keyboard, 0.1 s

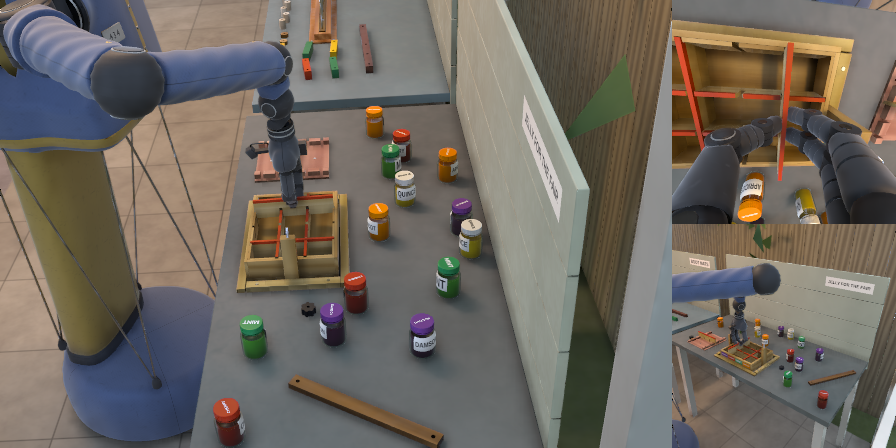R -172 1096 1675, 3 99 9, -1 -9 100, 0, tips 0 -12 176, 15 11 177, -15 10 178. Base. Camera 1185, -4 58 82, 100 6 0

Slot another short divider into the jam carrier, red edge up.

> f2 x1
